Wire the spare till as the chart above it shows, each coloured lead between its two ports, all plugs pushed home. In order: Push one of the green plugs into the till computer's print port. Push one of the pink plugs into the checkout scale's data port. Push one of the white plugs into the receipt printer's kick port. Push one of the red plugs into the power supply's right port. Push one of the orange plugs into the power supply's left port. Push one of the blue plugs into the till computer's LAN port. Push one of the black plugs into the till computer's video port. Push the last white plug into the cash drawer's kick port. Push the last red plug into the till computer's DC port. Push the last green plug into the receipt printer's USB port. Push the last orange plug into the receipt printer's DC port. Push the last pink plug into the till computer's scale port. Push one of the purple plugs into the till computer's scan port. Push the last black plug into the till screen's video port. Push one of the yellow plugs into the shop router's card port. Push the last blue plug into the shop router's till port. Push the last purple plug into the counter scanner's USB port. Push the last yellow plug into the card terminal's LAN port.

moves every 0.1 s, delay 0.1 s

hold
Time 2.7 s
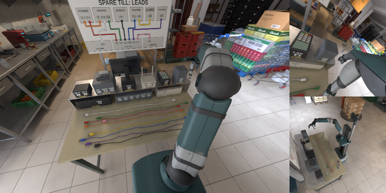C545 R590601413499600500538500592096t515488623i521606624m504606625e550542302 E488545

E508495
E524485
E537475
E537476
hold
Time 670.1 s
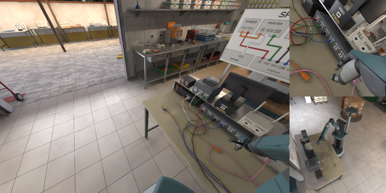C542 R649667310505600494571501570005t515533624i516561625m506544574e585544255 E532542

R494535505497496501500t501505499i501495499m500500498
R494532504498497501500t499497501i499504501m500500501
R496526503499498501500
R498520502
R499515500t500498501
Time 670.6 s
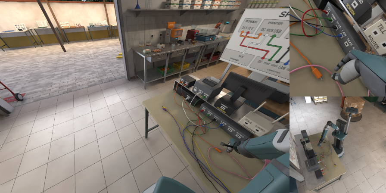C542 R646683311503599490567506574003t515534624i516560625m506544574e593552264 E532542

R500511500
R500508500
R500505500
hold
hold
Rt500506500i500497501
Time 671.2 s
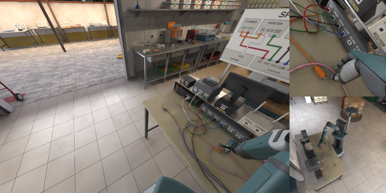C542 R646687312504599490567505574004t515533625i516560625m506544574e596555267 E532542

hold
Rt500506500i500496501
Rt500506500i501493500
Rt500506500i501493499
Rt500507499i501492498
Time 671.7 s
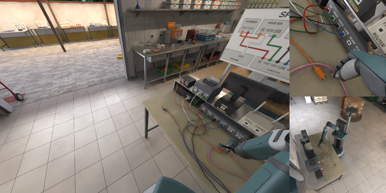C542 R646687312504599490567504574000t515539625i516556627m506544574e596555266 E532542

Rt500507499i501491498
Rt500504499i501495498
Rt500506498i501491498m500500499
Rt501511496i502487496m500500497
Rt501515495i503485495
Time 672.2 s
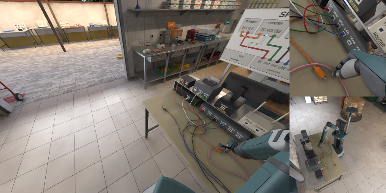C542 R646687312504599490567505574000t515540625i516555626m506544574e596555266 E532542

Rt501514495m500500497
Rm500500497
Rm500500497
Rm500500497
Rm500500497
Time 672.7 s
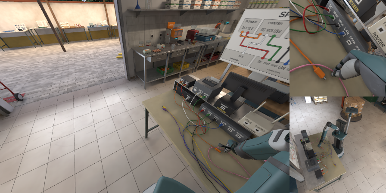C542 R646687312504599490567505574000t517541625i518554626m506544569e596555266 E532542

Rm500500497
Rm500500497
Rm500500497
R498500499
R498495499m500501498
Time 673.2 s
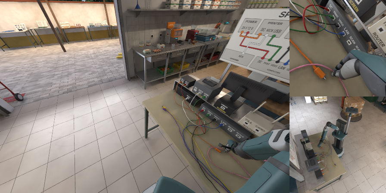C542 R646687312504599490567505574000t517541625i518554626m506544564e596555266 E532542

R498487499
R498480498
R500477493500501500500
R504475484500503500500
R508480473500506500500
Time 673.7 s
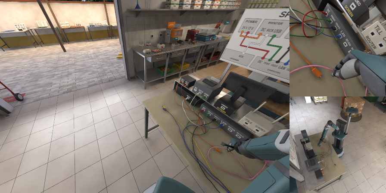C542 R646679309503599490568505573000t517541625i518554626m506545563e592550262 E532542

R512488463500509500500
R514496458500510500500
R515499456499511500500
R514504458499510500500
R512512463499509500500
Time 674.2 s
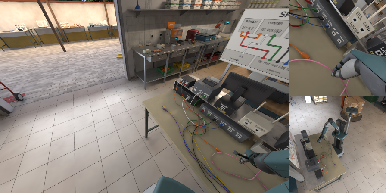C542 R651674290502599490579505560000t517541625i518554626m506545563e589545252 E532542

R509518472499506500500
R506519482499504500500
R503515489500502500500
hold
R501502498
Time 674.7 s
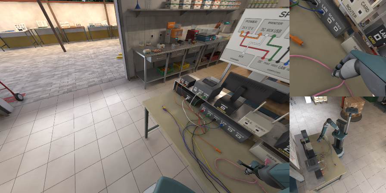C542 R654682279500599489584505553000t517541625i518554626m506545563e596549250 E532542

R500500499500500500500
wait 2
R500509501
R499517503500499500500
R499514502
hold
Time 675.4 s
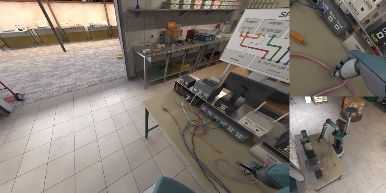C542 R654686279500599489584506554000t517541625i518554626m506545563e599551251 E532542

hold
hold
Ri501486495
Rt499507497i500492497m500500502
Rt499495499i498504499m500499506
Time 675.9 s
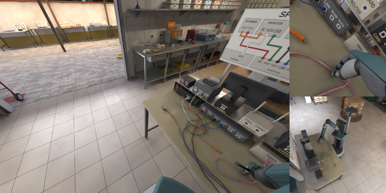C542 R654687279501599489584505554000t517541625i518554626m506545563e600552252 E532542

Rt499487499i497515500m500497509
Rt499485500i498514499m500499508
Rt500487500m500498504
Rt500495500m500500502
Ri500501500m500501502
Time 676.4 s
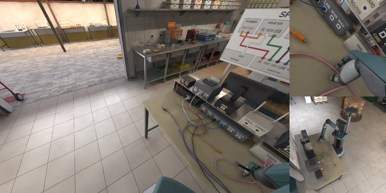C542 R654687279501599489584505554013t515527625i515567625m506543572e600552252 E532542

R500499500i500499500m500501501
R500495500m500501501
R500490501
R500484501
R498480503
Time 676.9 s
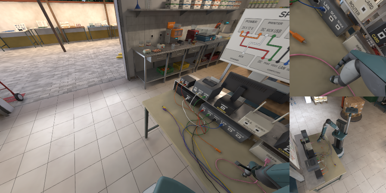C542 R654685280501599489584505554014t515526624i515568625m506543574e599551251 E532542

R494478511502499500500
R489477521503498500500
R484479532504497501500
R480482540505497502500
R478483544506497502500
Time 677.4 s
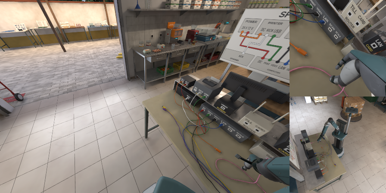C542 R650674288501600493583503556014t515526624i515567625m506543574e589544250 E532542

R478484544506496502500
R480486540505496502500
R483488534504497502500
R486490527504498501500
R489492521503498501500
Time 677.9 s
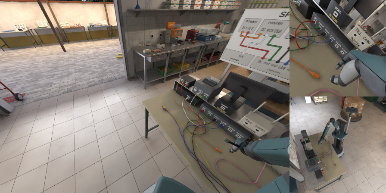C542 R640666309498600502579501561014t515526624i515567625m506543574e581542253 E532542

R493496512
R497499505
hold
hold
hold
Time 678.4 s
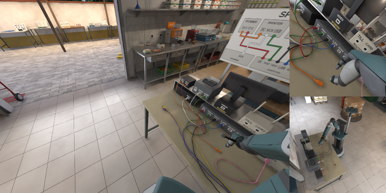C542 R637664314497600504578500563014t515526624i515567625m506543574e579542254 E532542

R497511499499498499500
R493522498498496499500
R491531497498495498500
R491534497498495498500
R493531498499496498500
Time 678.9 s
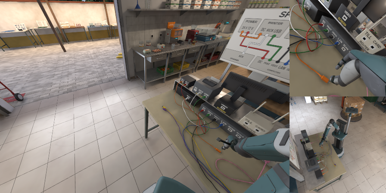C542 R634674313499600501574500567014t515526624i515567625m506543574e583544258 E532542

R496526498499498499500
R498521499
R499517500
R499513500
R500509500
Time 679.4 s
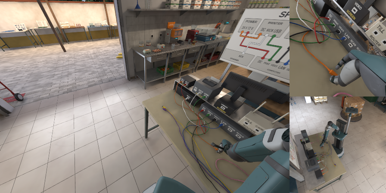C542 R633686313500600500572500569014t515526624i515567625m506543574e590551266 E532542

R500505500
hold
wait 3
Rt500505500i500495500
hold
Rt500505500i500495500
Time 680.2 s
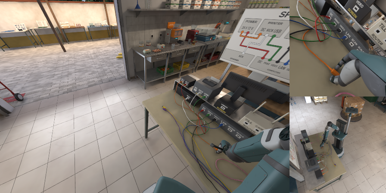C542 R633688313500600500572500569013t515527624i515567625m506543574e591553267 E532542

Rt500504500i501495500
Rt500504500i501495500
Rt500504500i501494500
Rt500505500i501494500
Rt500505500i501494500
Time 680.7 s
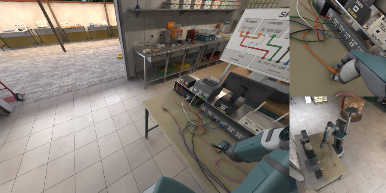C542 R633687313500600500572500569003t515534625i516559626m506543574e591553267 E532542

Rt500504498i500495498
Rt500508497i501491496m500500497
Rt501512496i502488495
Rt501512496m500500497
R500500501498496498500t501512496m500500497
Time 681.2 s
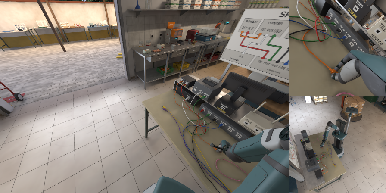C542 R633688313500600500572500569001t515535624i516557625m507544572e591553267 E532542

R500500503496491495500m500500497
R500501504494487493500m500500497
R500501504494486493500
R500501504494486492500m500500497
R500501505495486492500
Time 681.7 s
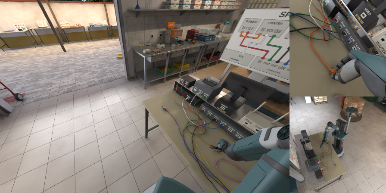C542 R633687314509599494560500580000t515535624i517557625m507544568e591553268 E532542

R499501504495486491500
R499502504495486491500t502512496m500500497
R499502504495486491500
R499502504496487490500
R499502504497487489500m500501499
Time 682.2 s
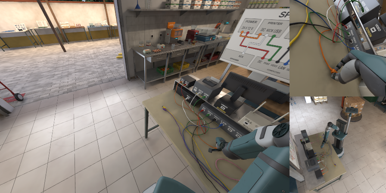C542 R634687316527596489537500593000t515535624i517557625m507544564e590554270 E532542

R499503503497487489500
R500503503497487488500
R499503503498488488500
R499503504498489488500
R500503503498489487500
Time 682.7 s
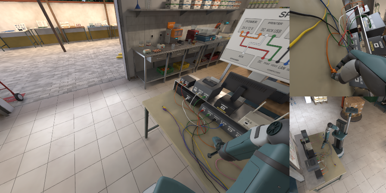C542 R634688318549587493515499599000t515535624i517556625m507545563e590556273 E532542

R500504503499489486500
R500504503500490486500
R500504504500491486500
R500504504501491485500
R500504503501492484500
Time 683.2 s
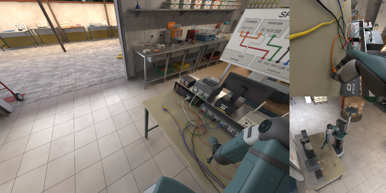C542 R635688320569572503496500600001t515535624i517556625m507545563e592560277 E532542

R500504503502492484500
R500503503501495488500
R501502502501497494500
hold
R501501500500500500500
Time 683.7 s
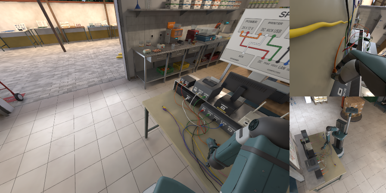C542 R635688322583555513484500599001t515535624i517556625m507545563e595568283 E532542

hold
hold
Rt503519493i502484493
Rt504524490i503478490
Rt504525490i504478490
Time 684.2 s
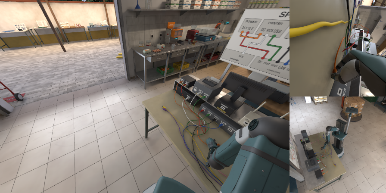C542 R635688322583555513484500599001t515535624i516556625m507545563e595568283 E532542

hold
hold
hold
Rm499498503
hold
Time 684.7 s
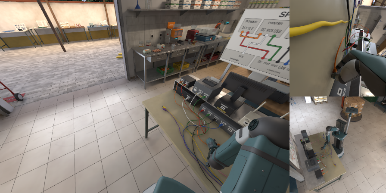C542 R635688322583555513484500599000t515536624i517556625m507545563e595568283 E532542

Rm499498503
Rm500498503
Rm500497502
Rm500497502
Rm500498502
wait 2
R500495500
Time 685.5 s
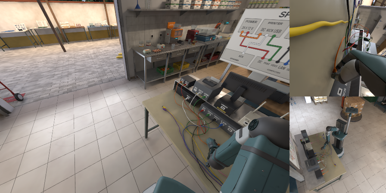C542 R635688322583555513484500599000t515536624i517556625m506539569e595568283 E532542

R500487500
R500479500
R499473500
R495467505501499501500
R490462512502498501500
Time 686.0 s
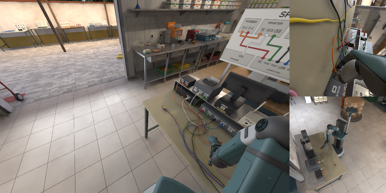C542 R635679322582555513484500599000t515536624i517556625m506539569e591560278 E532542

R482463520502496502500
R476467527503494503500
R472471532503494504500
R470474535504493505500
R469476536504493505500
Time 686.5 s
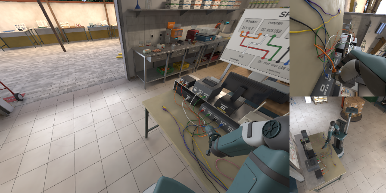C542 R624661335578558524475494597000t515536624i517556625m506539569e577547269 E532542

R469478536503493505500
R469478536503493504500
R470479537503493504500
R472480540502494504500
R475483543502494503500
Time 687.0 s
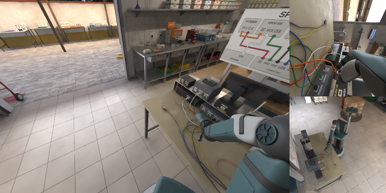C542 R608650355569562536464486592000t515536624i517556625m506539569e568543266 E532542

R478486546501494503500
R481489548501495502500
R484491550501495501500
R487493550501496501500
R489495551501496500500
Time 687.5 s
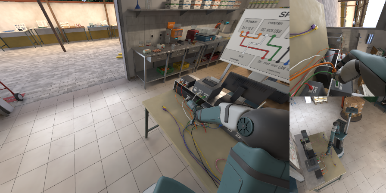C542 R599643380563564543456484588000t515536624i517556625m506539569e565546273 E532542

R491496551500496500500
R492497552500497500500
R494497552500497499500
R499498551498497498500
R506500548497498497500
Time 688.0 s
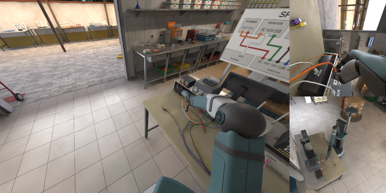C542 R596641408561564546451485586000t515536624i517556625m506539569e565557287 E532542

R513502538496498496500
R518504528495499496500
R518503519495500497500
R516503513496500498500
R512503509497500498500
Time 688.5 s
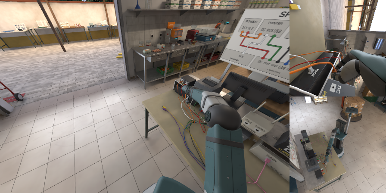C542 R604643424564565541449496586000t515536624i517556625m506539569e568572299 E532542

R509502506
R505501503499500499500
R502500501
hold
hold
hold
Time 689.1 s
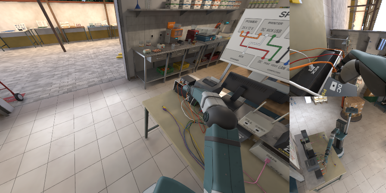C542 R607643426565565540448499586000t515536624i517556625m506539569e570576301 E532542

hold
hold
hold
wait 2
R502499501500501501500
R511500502500504504500
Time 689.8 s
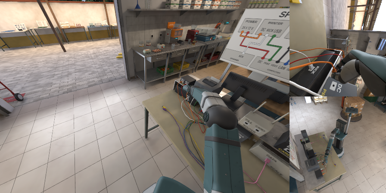C542 R607643426565565540448499586000t515536624i517556625m506539569e570576301 E532542

R520500504500507508500
R521500506499506506500
R515500507498502501500
R509500505
R507500503499500499500
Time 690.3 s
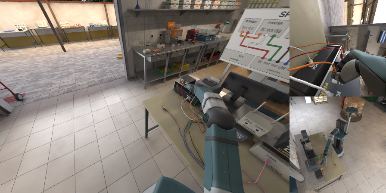C542 R614644428563570534455497589000t515536624i517556625m506539569e573582304 E532542

R505500502
R504500502
R504500502
R504500502
R504500501500500500500
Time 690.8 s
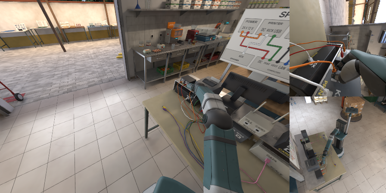C542 R617643430563570533455498590000t516536624i517556625m506539569e575585305 E532542

hold
hold
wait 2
R504500501500500499500
R507501501498499498500
R509501502496498497500
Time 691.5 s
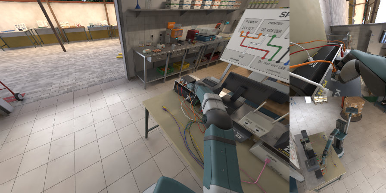C542 R618643430564570533455499589000t516536624i517556625m506539569e575586305 E532542

R511501503496499497500
R514501503
R516502502
R514503501
R512502502
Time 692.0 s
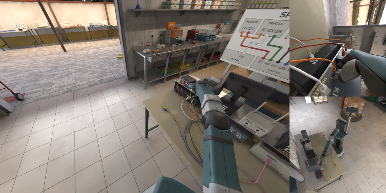C542 R621643431565569531454505588000t519537624i517557625m506539570e577591307 E532542

R512501503
hold
R511502501
hold
hold
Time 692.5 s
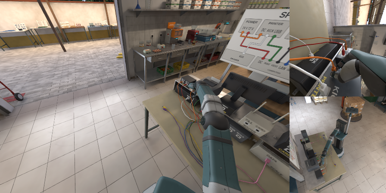C542 R622643431565569530454505588000t521537623i517558626m506539570e577592307 E532542

R507501501500500500500
R503501501499499499500
R500501500
R499501499
R500500499500500500500
R500500500
